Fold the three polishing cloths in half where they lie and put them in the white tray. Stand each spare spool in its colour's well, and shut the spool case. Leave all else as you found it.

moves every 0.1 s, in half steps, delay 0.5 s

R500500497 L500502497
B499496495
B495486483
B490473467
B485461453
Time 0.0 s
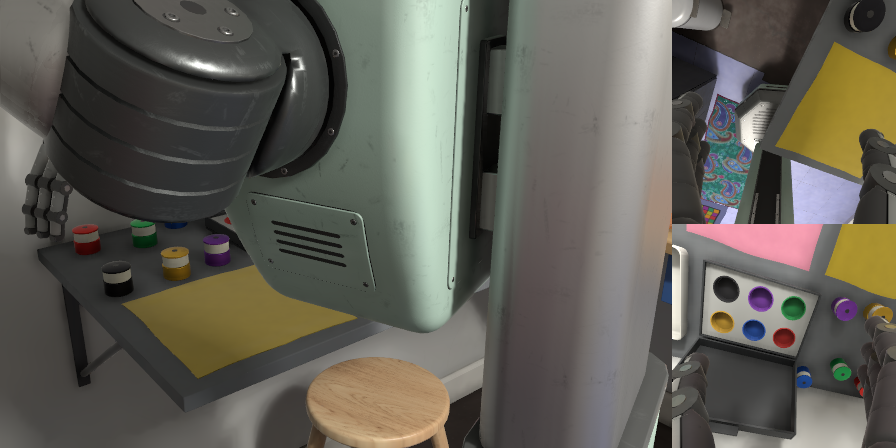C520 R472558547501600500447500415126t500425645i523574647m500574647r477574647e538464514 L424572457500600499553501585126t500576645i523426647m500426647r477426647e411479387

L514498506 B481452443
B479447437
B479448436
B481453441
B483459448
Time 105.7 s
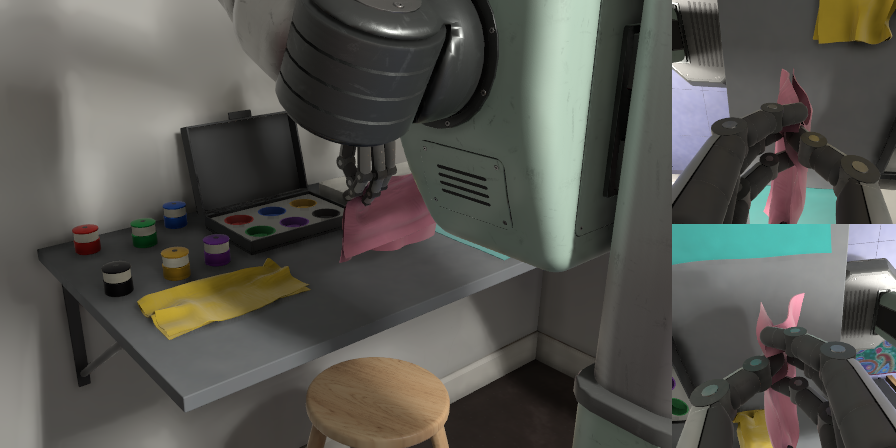C520 R542582524500600500561500421000t500491644i523491641m500508649r477492643e610488539 L509582499500600500440500580000t500510644i523509641m500493649r477508643e459483451

hold
hold
hold
hold
hold
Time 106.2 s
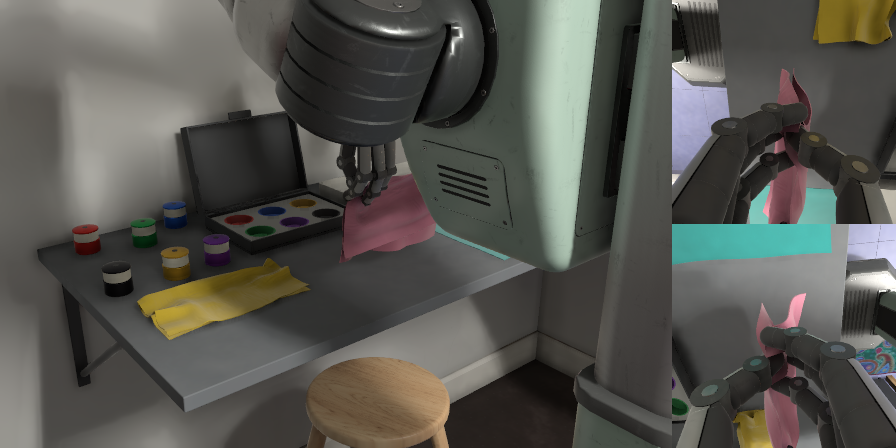C520 R542582524500600500561500421000t500491644i523491641m500508649r477492643e610488539 L509582499500600500440500580000t500510644i523509641m500493649r477508643e459483451

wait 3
R506502489 L506502489
R512502480 L512504480e500494497
R516506476 L516506474
R519510474 L519508471
R519512474 L519512474
R518516475 L516516474
R515518478 L513520476
R510518482 L510520482
R504520490 L506518489
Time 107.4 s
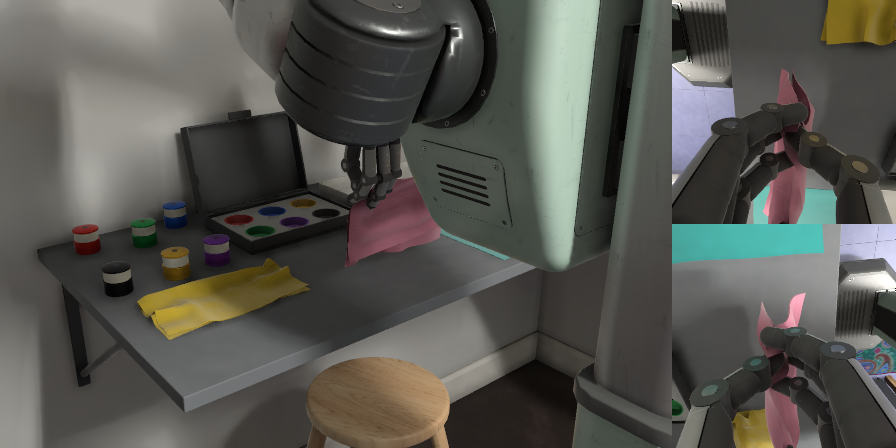C520 R544582522500600500561500421000t500491644i523491641m500508649r477492643e612488539 L510582497500600500440500580000t500510644i523509641m500493649r477508643e459482451

R500520497 L500520497
R496520507 L493520507
R490520512e489502503 L487520512
R484518521 L483518519
R478518526 L478520523
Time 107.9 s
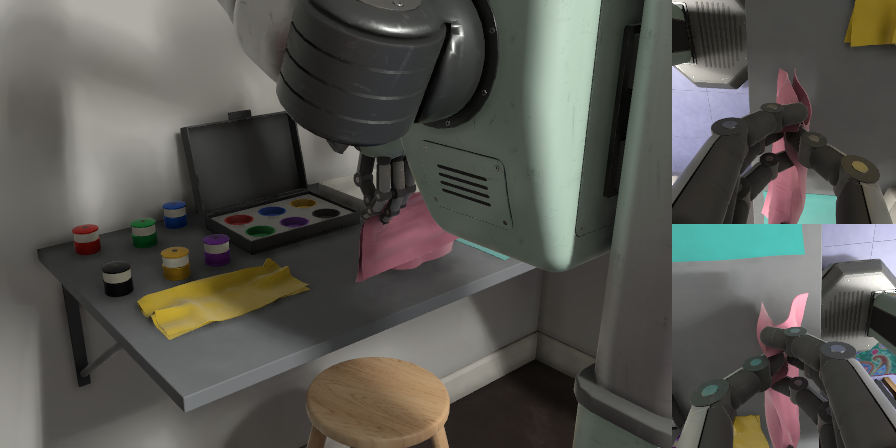C520 R549586515500600500561500421000t500491644i523491641m500508649r477492643e613490540 L515586490500600500440500580000t500510644i523509641m500493649r477508643e459485453

R475522532 L474522530
R472526535 L469526535
R469530537 L469530537
R469532537 L469534537e507516510
R469536540 L468536539
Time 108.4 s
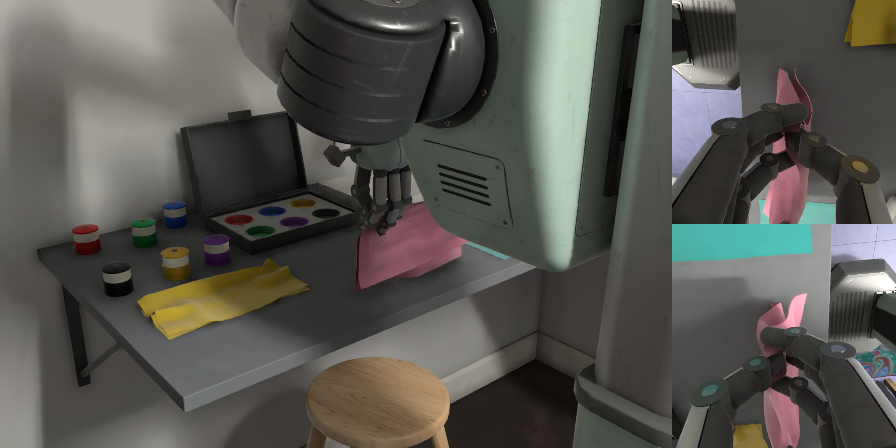C520 R547591517500600500561500421000t500491644i523491641m500508649r477492643e610492541 L514591492500600500440500580000t500510644i523509641m500493649r477508643e459488454

R471538539 L468538539
R469538540 L468540539
R468536539e465512503 L468538539
R472534535 L471534536
R475532532 L474532530
